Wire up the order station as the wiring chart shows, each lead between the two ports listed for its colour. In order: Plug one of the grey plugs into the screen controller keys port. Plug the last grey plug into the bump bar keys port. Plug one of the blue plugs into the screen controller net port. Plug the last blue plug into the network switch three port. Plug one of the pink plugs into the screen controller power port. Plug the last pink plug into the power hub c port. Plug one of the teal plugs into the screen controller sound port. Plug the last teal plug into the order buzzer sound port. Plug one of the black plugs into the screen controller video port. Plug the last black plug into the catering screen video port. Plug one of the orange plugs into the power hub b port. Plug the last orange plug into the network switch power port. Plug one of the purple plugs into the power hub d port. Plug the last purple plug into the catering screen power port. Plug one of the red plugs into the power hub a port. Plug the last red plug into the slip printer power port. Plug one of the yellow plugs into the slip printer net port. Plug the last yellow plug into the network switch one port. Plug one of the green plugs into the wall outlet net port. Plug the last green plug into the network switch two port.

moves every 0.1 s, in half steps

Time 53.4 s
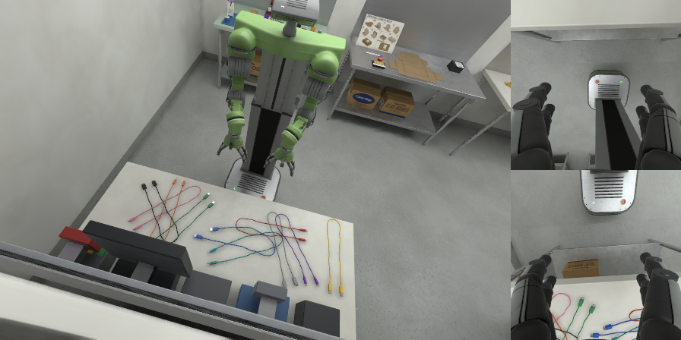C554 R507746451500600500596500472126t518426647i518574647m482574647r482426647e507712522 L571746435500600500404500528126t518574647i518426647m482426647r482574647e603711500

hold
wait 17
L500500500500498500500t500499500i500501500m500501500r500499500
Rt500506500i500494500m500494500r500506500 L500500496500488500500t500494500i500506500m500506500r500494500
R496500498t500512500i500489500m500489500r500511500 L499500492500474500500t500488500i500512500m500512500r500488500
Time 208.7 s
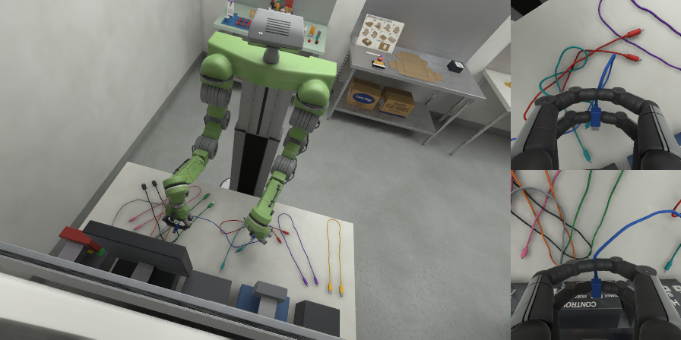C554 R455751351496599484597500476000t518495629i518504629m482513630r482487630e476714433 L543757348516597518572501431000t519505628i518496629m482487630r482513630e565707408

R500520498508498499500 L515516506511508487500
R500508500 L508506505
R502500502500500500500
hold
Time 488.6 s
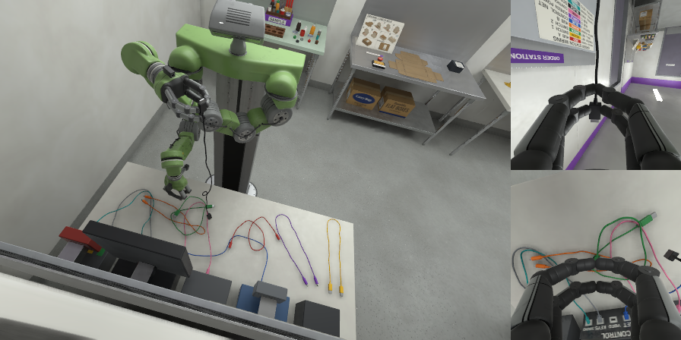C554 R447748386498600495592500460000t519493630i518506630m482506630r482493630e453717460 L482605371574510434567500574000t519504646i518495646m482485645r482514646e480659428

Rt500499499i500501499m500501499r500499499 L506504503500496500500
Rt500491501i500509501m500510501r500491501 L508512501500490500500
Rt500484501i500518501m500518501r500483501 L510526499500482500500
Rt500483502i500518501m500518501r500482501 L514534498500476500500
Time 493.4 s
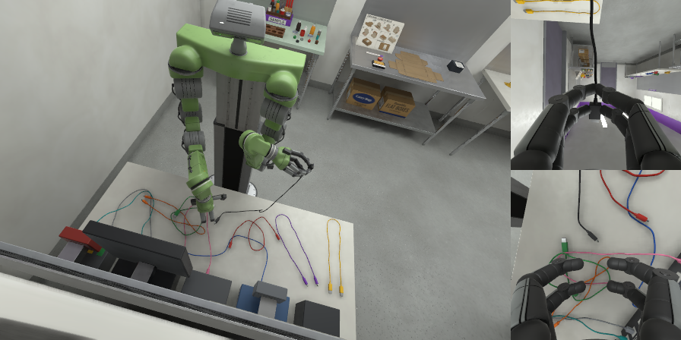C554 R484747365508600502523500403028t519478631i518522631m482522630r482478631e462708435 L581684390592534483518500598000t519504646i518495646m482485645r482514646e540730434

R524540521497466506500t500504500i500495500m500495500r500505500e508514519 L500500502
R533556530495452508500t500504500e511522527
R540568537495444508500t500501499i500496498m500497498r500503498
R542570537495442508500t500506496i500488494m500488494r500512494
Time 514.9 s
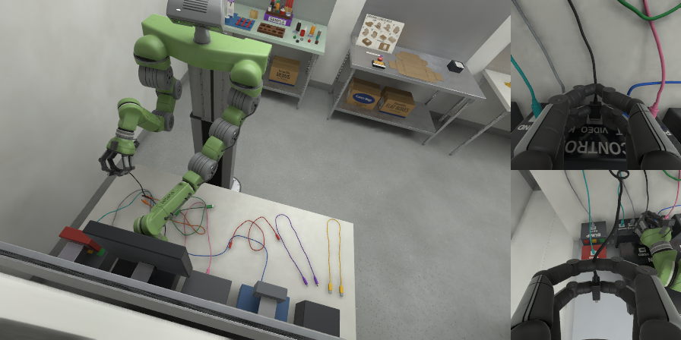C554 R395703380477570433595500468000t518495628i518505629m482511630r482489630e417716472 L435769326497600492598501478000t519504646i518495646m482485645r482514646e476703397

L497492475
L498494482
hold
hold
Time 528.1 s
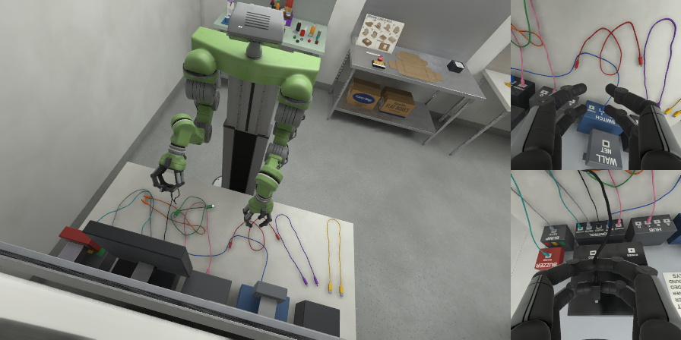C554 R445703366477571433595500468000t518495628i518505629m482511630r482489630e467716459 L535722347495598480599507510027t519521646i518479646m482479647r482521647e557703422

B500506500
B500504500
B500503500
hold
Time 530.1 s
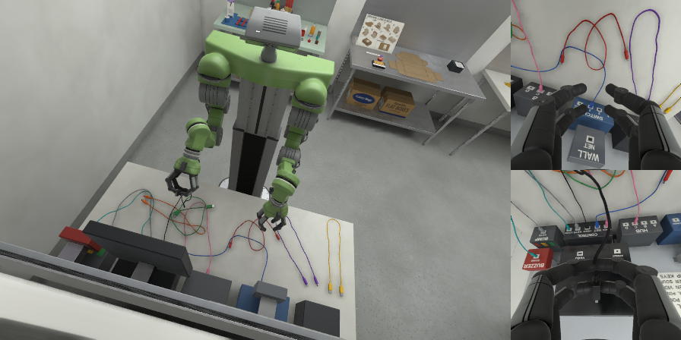C554 R459703363477571433595500468000t518495628i518505629m482511630r482489630e480716455 L549722344495598480599507510027t519521646i518479646m482479647r482521647e571703418

B500504500
hold
B500501500
B500502500
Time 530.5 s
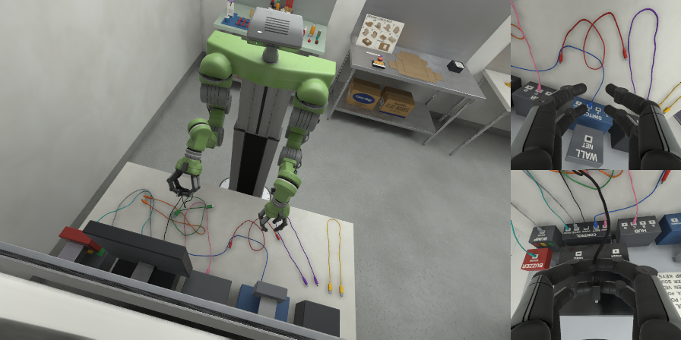C554 R460703362477571433595500468000t518495628i518505629m482511630r482489630e482716455 L550723344495598480599507510027t519521646i518479646m482479647r482521647e572703418

B500503500
B500504500
B500506500
B500508500
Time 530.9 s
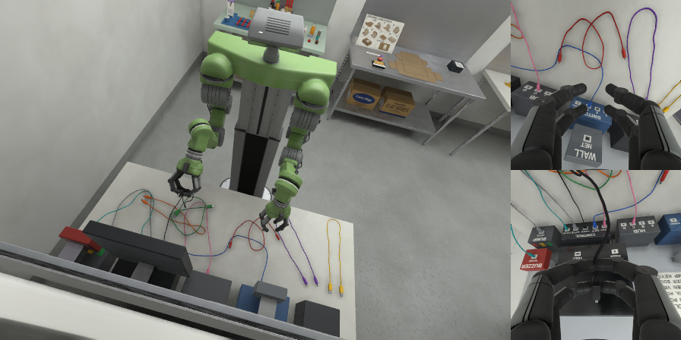C554 R462703362477571433595500468000t518495628i518505629m482511630r482489630e483716455 L551722343495598480599507510027t519521646i518479646m482479647r482521647e573703418

B500509500
B500509500
B501510500
B501510500
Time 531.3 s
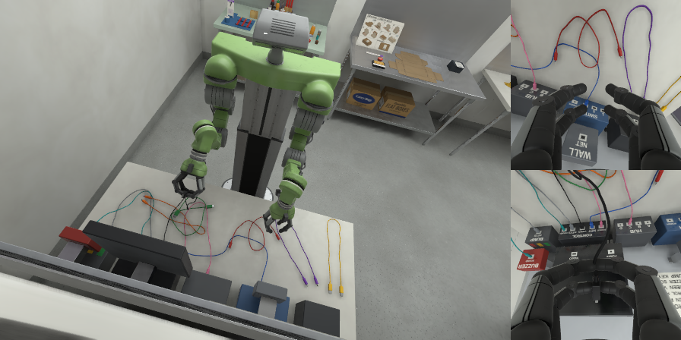C554 R466703361477571433595500468000t518495628i518505629m482511630r482489630e487716454 L555722342495598480599507510027t519521646i518479646m482479647r482521647e577703417

B500511500
B500510500
B500510500
B500509500
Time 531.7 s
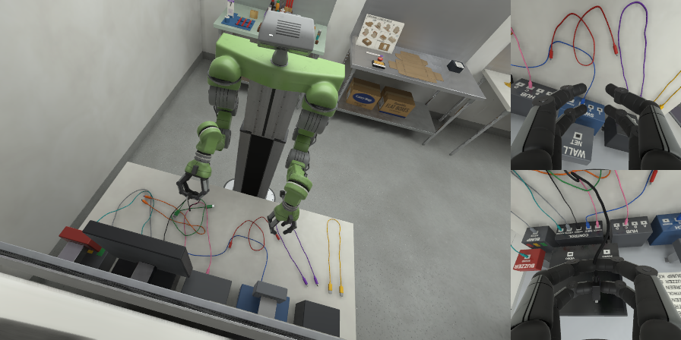C554 R470703360477571433595500468000t518495628i518505629m482511630r482489630e491716452 L560722341495598480599507510027t519521646i518479646m482479647r482521647e581703416

B500508500
B500506500
B500505501
B500503500
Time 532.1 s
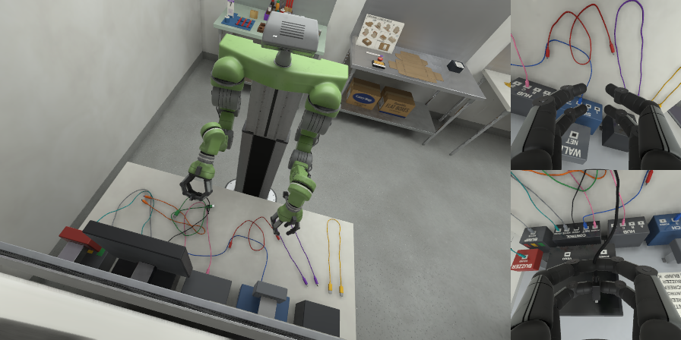C554 R473703359477571433595500468000t518495628i518505629m482511630r482489630e494716452 L562723340495598480599507510027t519521646i518479646m482479647r482521647e584703415

B500502500
B500502500
B500504500
B500506500
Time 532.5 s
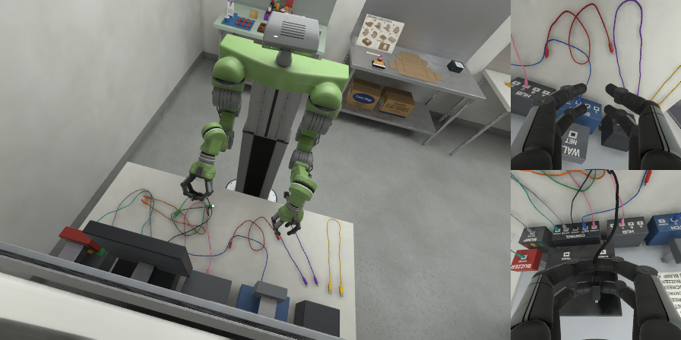C554 R474703359478571433595500468000t518495628i518505629m482511630r482489630e495716451 L563722340495598480599507510027t519521646i518479646m482479647r482521647e585703415

B500506500
hold
hold
R498500504
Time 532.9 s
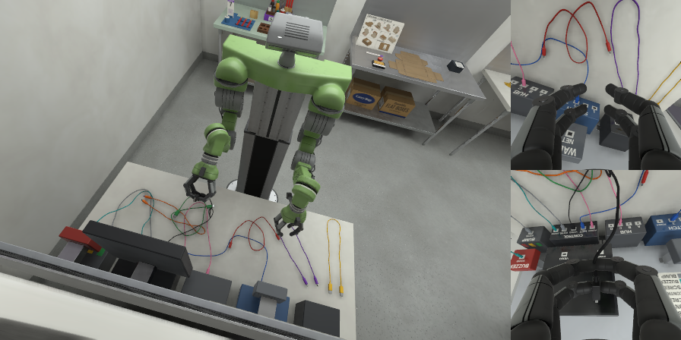C554 R476703358477571433595500468000t518495628i518505629m482511630r482489630e497716451 L566723340495598480599507510027t519521646i518479646m482479647r482521647e587703414

hold
hold
hold
hold
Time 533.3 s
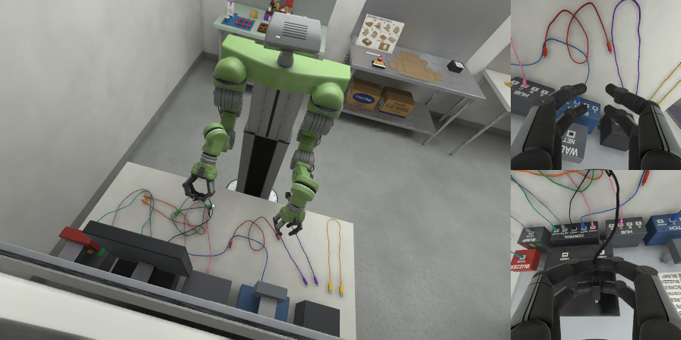C554 R475703358477571433595500468000t518495628i518505629m482511630r482489630e497716451 L565722340495598480599507510027t519521646i518479646m482479647r482521647e587703414

hold
hold
hold
R500502502 L500500502
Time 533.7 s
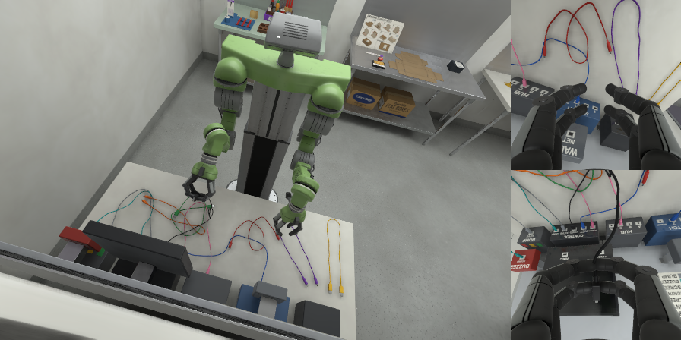C554 R475703358477571433595500468000t518495628i518505629m482511630r482489630e497716451 L565722340495598480599507510027t519521646i518479646m482479647r482521647e587703414

R502510502e500512500 L502510502e500512498
R502526502e500528498 L502526502e500528500
R500542502e500542500 L500542502e500544500
R500552502e500550502 L500552502e500552500
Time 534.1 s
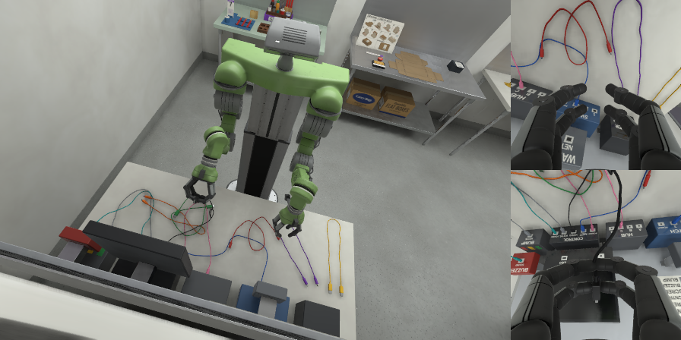C554 R476709358477571433595500468000t518495628i518505629m482511630r482489630e497722451 L565728340495598480599507510027t519521646i518479646m482479647r482521647e587709414

R500554502e500552502 L500554502e500554500
R500548502e500548500 L500548502e500550500
R500542502e500544498 L500542502e500546498
R502542504e500544498 L502542502e500544498
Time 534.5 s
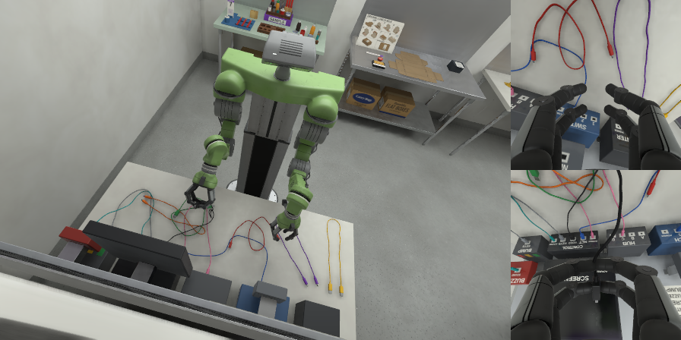C554 R475720358477571433595500468000t518495628i518505629m482511630r482489630e497732452 L565739340495598480599507510027t519521646i518479646m482479647r482521647e587720414

R502542502e500544498 L502542502e500544500
R500538502e500540498 L500540502e500540500
R500528502e499532494 L500530502e500532498
Re499520494 Le498518500
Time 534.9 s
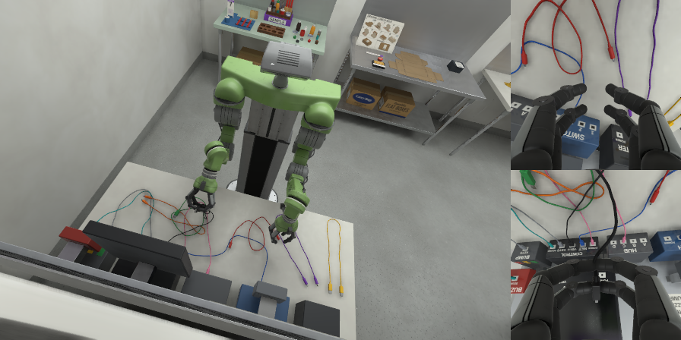C554 R475728358477571433595500468000t518495628i518505629m482511630r482489630e497741451 L565747340495598480599507510027t519521646i518479646m482479647r482521647e587728414

R502502502
hold
hold
hold
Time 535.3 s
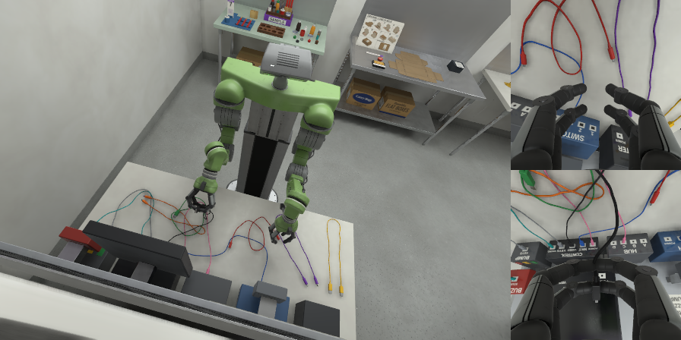C554 R476728358477570433595500468000t518495628i518505629m482511630r482489630e497741451 L565747340495598480599507510027t519521646i518479646m482479647r482521647e587728414

R494500499505502507500
R484500496512504515500
R473500491523508529500e503486456
R463502486532512540500
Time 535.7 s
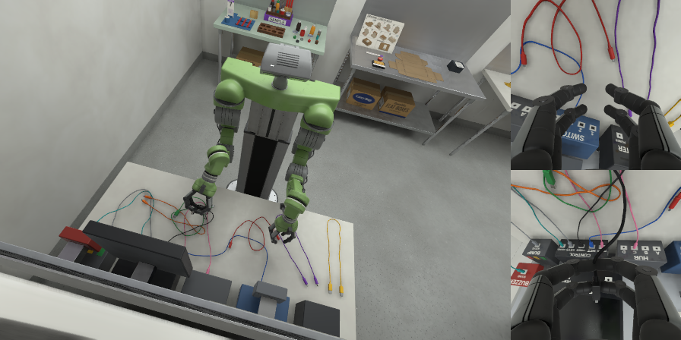C554 R471728357464574443592518465000t518495628i518505629m482511630r482489630e497739447 L565747340495598480599507510027t519521646i518479646m482479647r482521647e587728414

R460502481537514548500e511482439
R456502481538514553500
R456502481536514554500
R454502483534514554500
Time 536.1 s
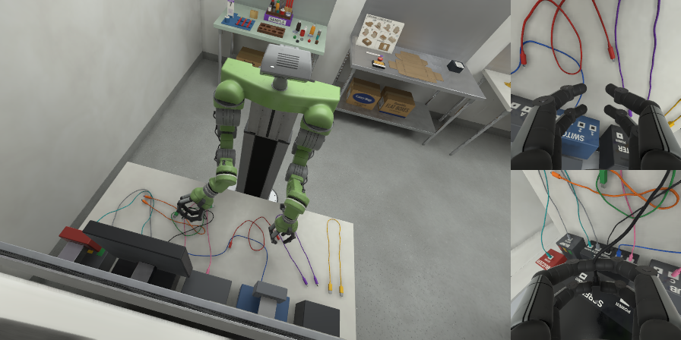C554 R460729353433566468574559468000t518495628i518505629m482511630r482489630e499735435 L565747340495598480599507510027t519521646i518479646m482479647r482521647e587728414

R454504483534514556500
R452506483534514556500
R454508483532512556500
R452508483530512558500
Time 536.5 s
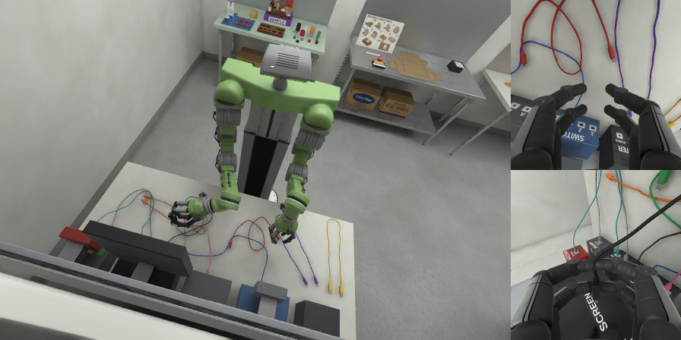C554 R450729350409539489540589481000t518495628i518505629m482511630r482489630e501735428 L565747340495598480599507510027t519521646i518479646m482479647r482521647e587728414

R452508483528514559500
R452510481528514557500
R454512477523512549500
R455514473518512538500
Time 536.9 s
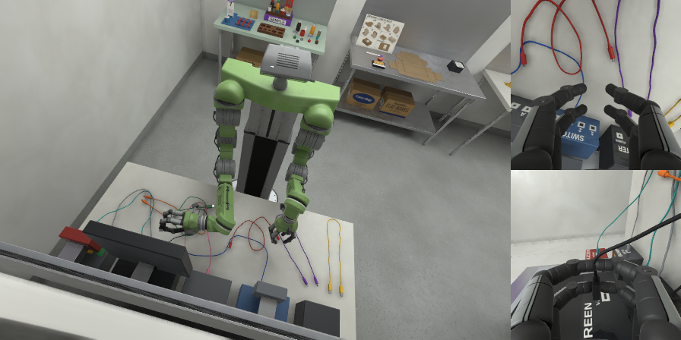C554 R439731345400502503502600496000t518495628i518505629m482511630r482489630e500738421 L565747340495598480599507510027t519521646i518479646m482479647r482521647e587728414

R455514467510512521500
R458514463503514506500
R462514460500512500500
R466514462498510498500
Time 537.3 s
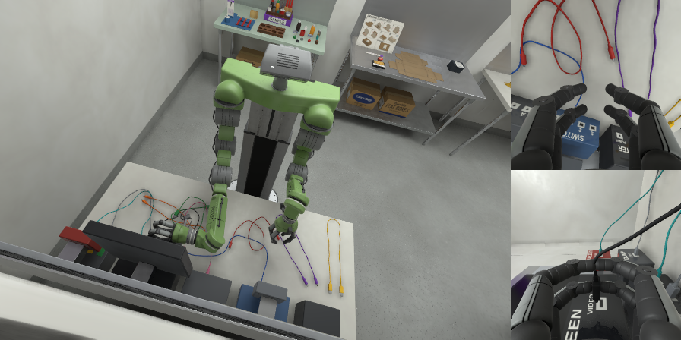C554 R430734337401495513495600500000t518495628i518505629m482511630r482489630e496733407 L565747340495598480599507510027t519521646i518479646m482479647r482521647e587728414

R475510473498508498500
R484504484
R493502493500502500500
hold
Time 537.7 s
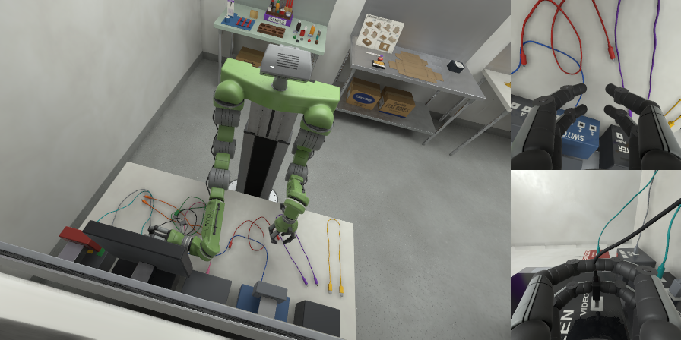C554 R427735333402495517495600500000t518495628i518505629m482511630r482489630e494729399 L565747340495598480599507510027t519521646i518479646m482479647r482521647e587728415

hold
hold
hold
R500498502500498498500
R498498500498498496500
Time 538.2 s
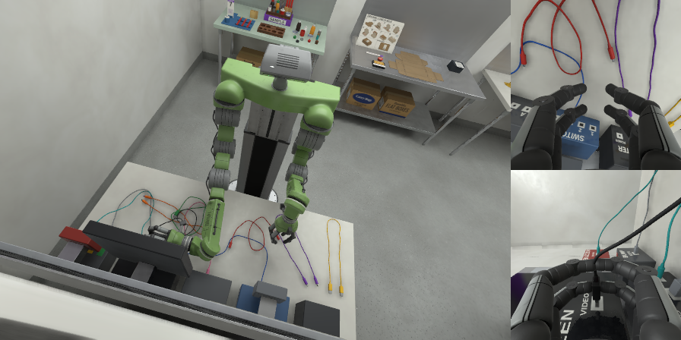C554 R427735333401496517496600500000t518495628i518505629m482511630r482489630e494729400 L565747340495598480599507510027t519521646i518479646m482479647r482521647e587728414

R494498495499498494500
R493498491501498494500
R493498489500498496500
R493498489500500496500
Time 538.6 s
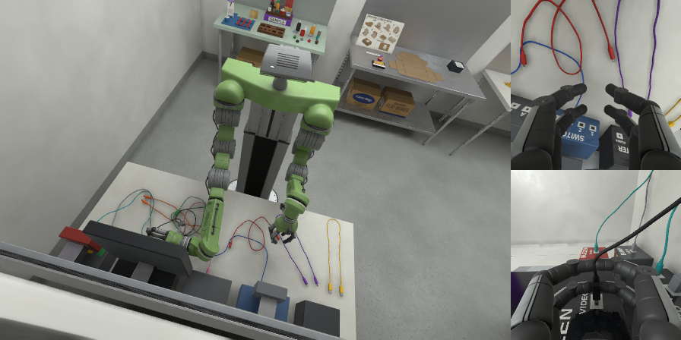C554 R426735331401500515500600500000t518495628i518505629m482511630r482489630e494727398 L565747340495598480599507510027t519521646i518479646m482479647r482521647e587728414

R495498491
R497498494
R497500492498498500500
R497498490498496500500
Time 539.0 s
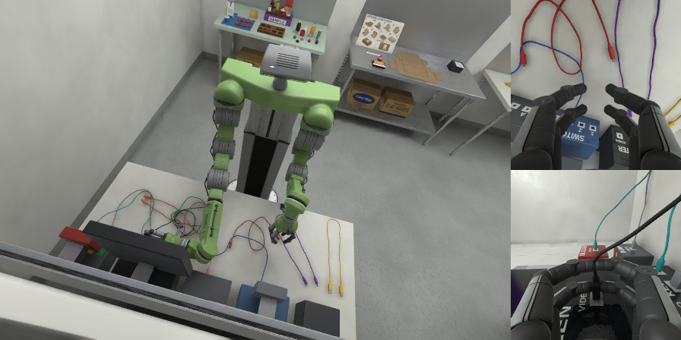C554 R425735329401501515501600499000t518495628i518505629m482511630r482489630e493725396 L565747340495598480599507510027t519521646i518479646m482479647r482521647e587728414

R497498488
R498498484
R496498481
R498498482
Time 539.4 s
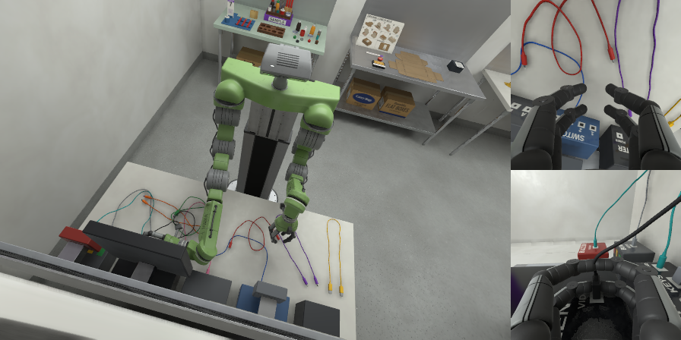C554 R424735327401501514501600499000t518495628i518505629m482511630r482489630e493723393 L565747340495598480599507510027t519521646i518479646m482479647r482521647e587728414

R500498486
R498498486e499494488
Re499496490
R497498488
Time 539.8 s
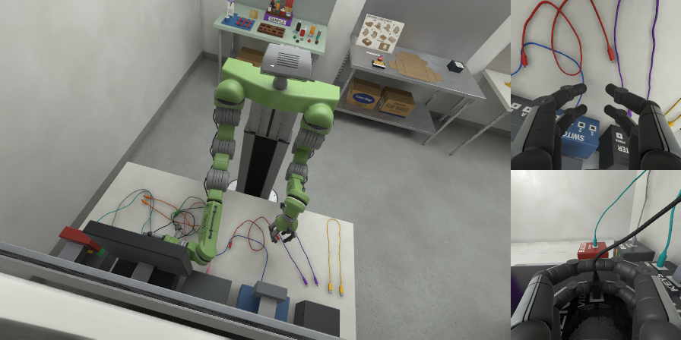C554 R424735327401501514501600499000t518495628i518505629m482511630r482489630e492723393 L565747341495598480599507510027t519521646i518479646m482479647r482521647e586728414

R500500496
R502500502
R504500504m500467470r500533470
Ri500469472
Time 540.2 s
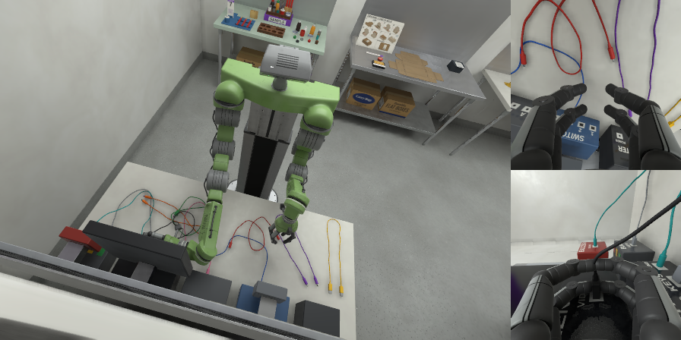C554 R424735327401501514501600499000t518495628i518505629m482511630r482489630e493725394 L565747340495598480599507510027t519521646i518479646m482479647r482521647e587728414

R504498502
hold
hold
R504498504
R505498507
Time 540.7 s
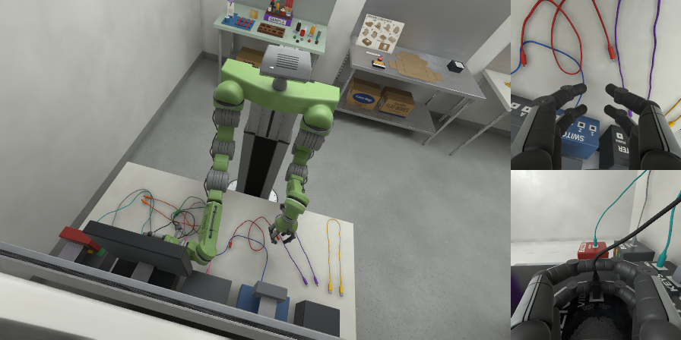C554 R424735327401501514501600499000t518495628i518505629m482511630r482489630e493725395 L565747340495598480599507510027t519521646i518479646m482479647r482521647e587728414

R507498513
R508498521 L502498504
R507498525500502500500
R507498527
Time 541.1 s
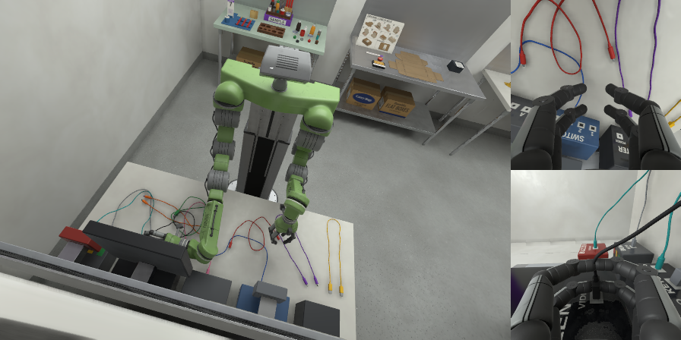C554 R425735329401501515501600500000t518495628i518505629m482511630r482489630e493727397 L565748340495598480599507510027t519521646i518479646m482479647r482521647e587728415

R505498525
R504500519
R503502512500502500500
R501500508
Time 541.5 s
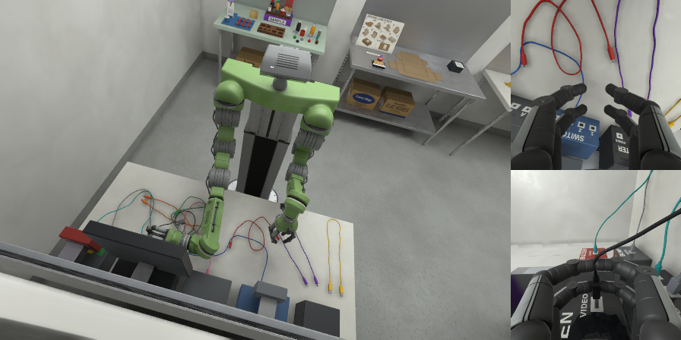C554 R426735333401501515501600500000t518495628i518505629m482511630r482489630e494730400 L565747340495598480599507510027t519521646i518479646m482479647r482521647e587728415

hold
hold
hold
hold
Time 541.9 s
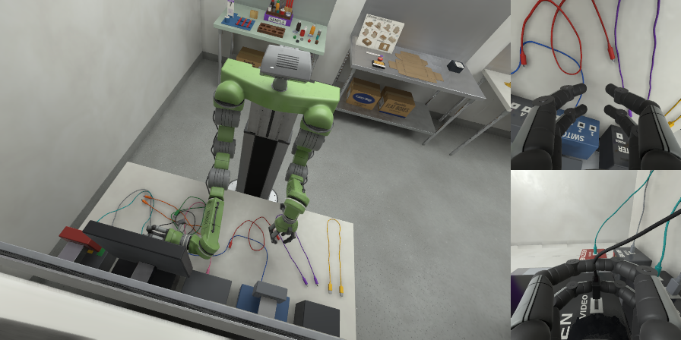C554 R426735333401501515501600500000t518495628i518505629m482511630r482489630e494730401 L565747340495598480599507510027t519521646i518479646m482479647r482521647e587728415

hold
R500498500
R498498496500498500500
R497498492
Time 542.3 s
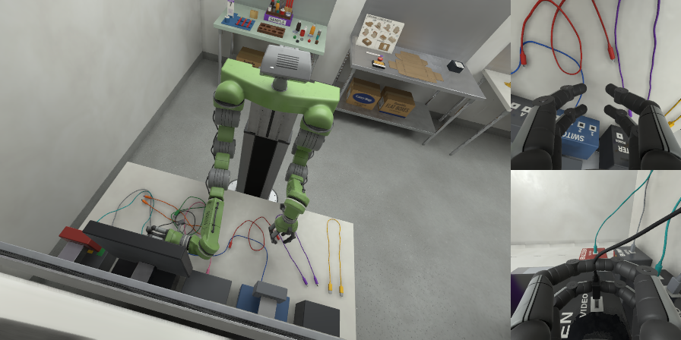C554 R426735332401501515501600500000t518495628i518505629m482511630r482489630e494730400 L565747340495598480599507510027t519521646i518479646m482479647r482521647e587728415

R497498488500496502500
R498496486
R497498490
R497498490
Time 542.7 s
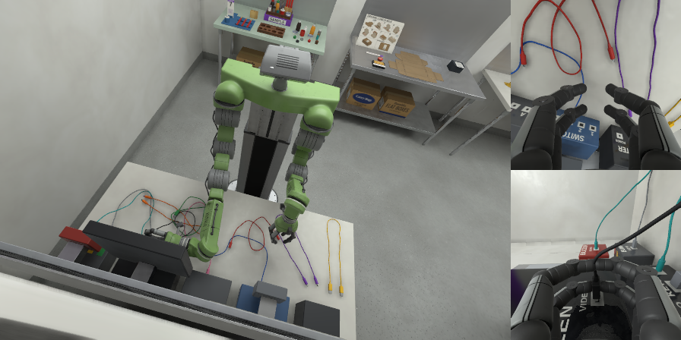C554 R425735329401500513500600500000t518495628i518505629m482511630r482489630e493728398 L565747340495598480599507510027t519521646i518479646m482479647r482521647e587728415

R497500490
R497498488
R496498485
R496498481
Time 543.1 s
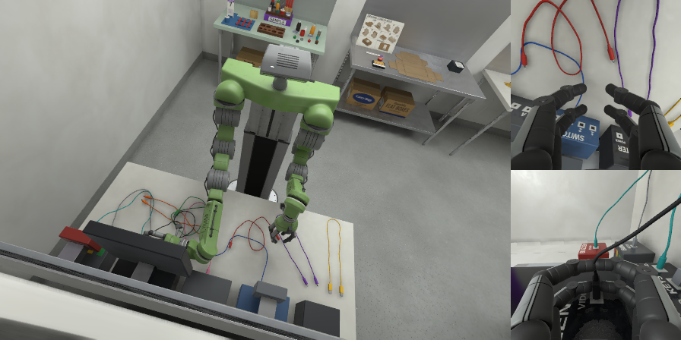C554 R424735327401500514500600499000t518495628i518505629m482511631r482489630e493726395 L565747341495598480599507510027t519521646i518479646m482479647r482521647e587728414

R496498479
R498498482
R498498484
hold
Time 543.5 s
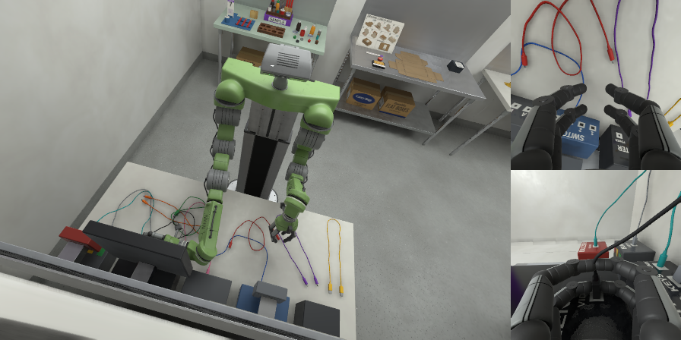C554 R424735327401501514500600499000t518495628i518505629m482511630r482489630e492724393 L565747341495598480599507510027t519521646i518479646m482479647r482521647e587728414

R498498486
R499498494
R502498500
R504498502
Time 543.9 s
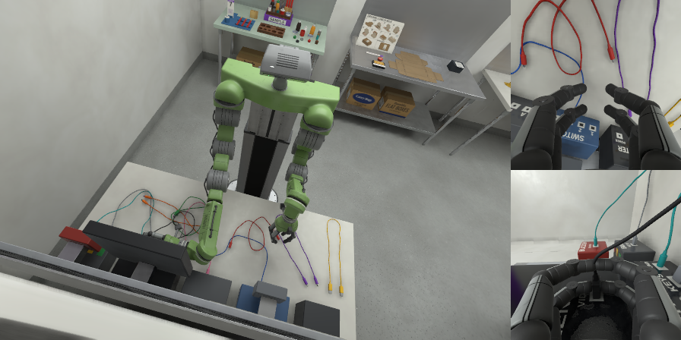C554 R424735327401501513500600500000t518495628i518505629m482511631r482489631e493725394 L565747340495598480599507510027t519521646i518479646m482479647r482521647e587728414

hold
hold
Ri500470472
Rt501512490i500478481m500475479r500526479
Rt500498498i500497495m500492493r500508493
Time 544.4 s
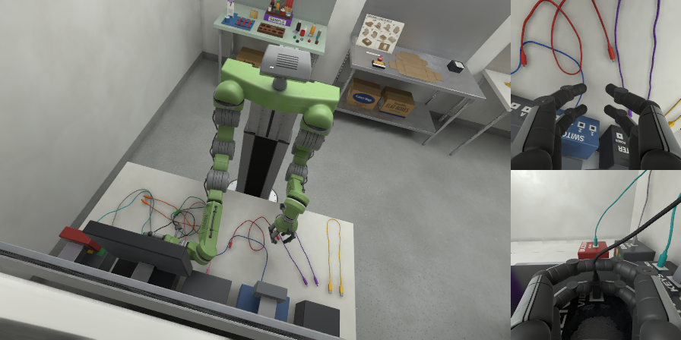C554 R424735327401500513500600500000t519495628i518504629m482511631r482489631e493726395 L565747340495598480599507510027t519521646i518479646m482479647r482521647e587728414

Rt500487503i500513501m500506499r500494499
Rt500486504i500516503m500509500r500491500
Rt500488504i500518503m500509501r500490501
Rt500496501i500509502r500494501
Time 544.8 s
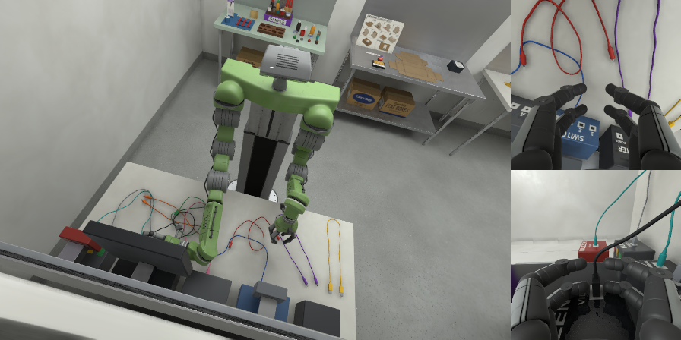C554 R425735326401500513500600500023t518480631i518520631m482519630r482481630e493725395 L565748340495598480599507510027t519521646i518479646m482479647r482521647e587728414

Ri500502501m500501501r500498501
Ri500498500r500501500
R506498505m500499500
R514498504
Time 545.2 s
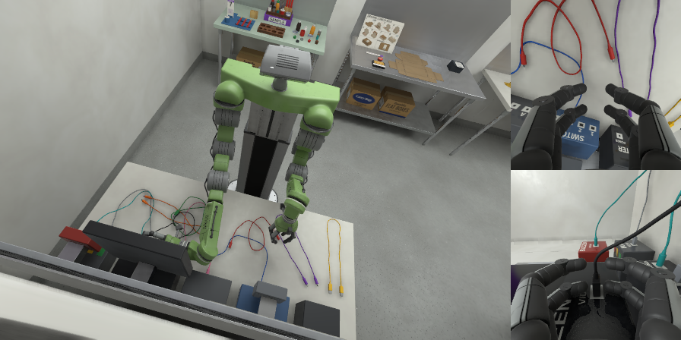C554 R426735326401500513500600500023t518481631i518520631m482519631r482481631e493726395 L565747340495598480599507510027t519521646i518479646m482479647r482521647e587728415

R528498505
R541498509500500498500
R556498520497500492500
R567496534494500481500
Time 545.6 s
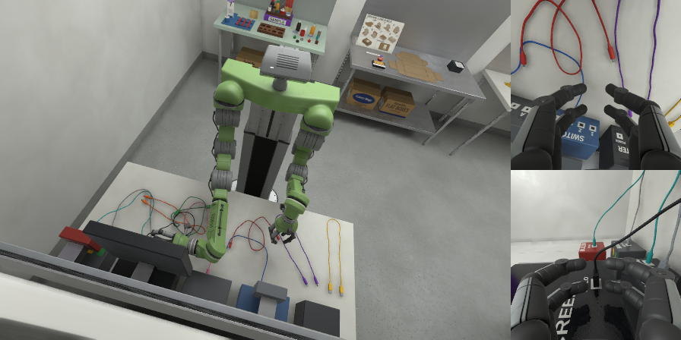C554 R435735329401505513505600498022t518481631i518519631m482519631r482481630e497727397 L565748340495598480599507510027t519521646i518479646m482479647r482521647e587728415

R579498549493500471500
R582500557490500463500
R576508559487496450500
R567516552486490442500
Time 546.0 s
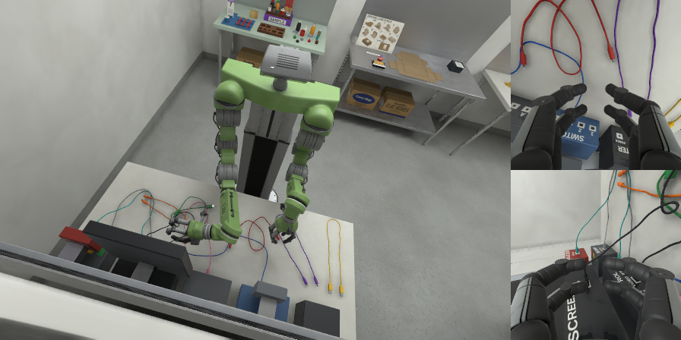C554 R452737340407535508535593492022t518481631i518519631m482519631r482481630e503731409 L565747340495598480599507510027t519521646i518479646m482479647r482521647e587728415

R561524549485486436500
R557530547485486434500
R555532544485484432500
R553534544485484432500
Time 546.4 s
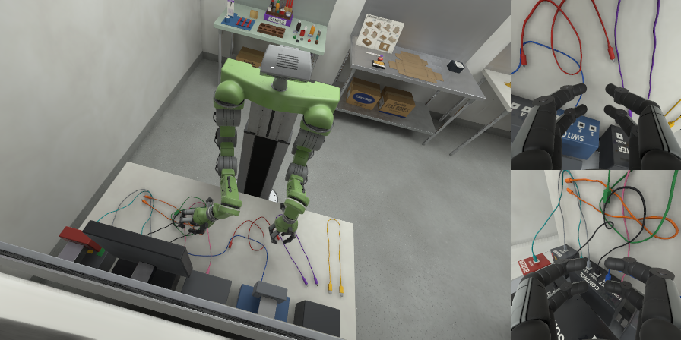C554 R465745349433574492574566490022t518481631i518519631m482519631r482481630e502732421 L565747340495598480599507510027t519521646i518479646m482479647r482521647e587728414

R553534544487484432500
R554534542489482432500e476502556
R550532540491482435500e476504554
R546530539493486441500e477512548
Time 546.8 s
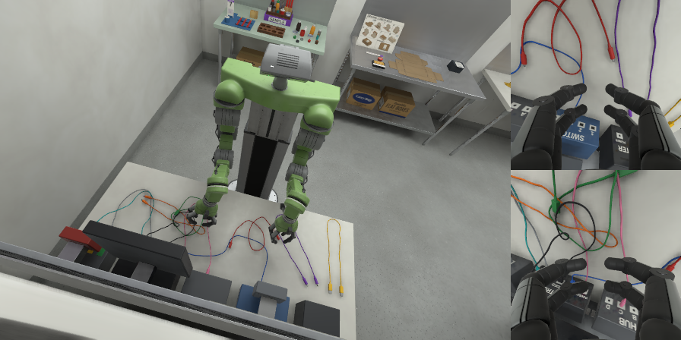C554 R477753357475595479597525498022t518481631i518519631m482519631r482481630e497734434 L565747340495598480599507510027t519521646i518479646m482479647r482521647e587728414

R535522530495490455500e484512534
R522514519497492470500e490506521
R511506509
R504502504
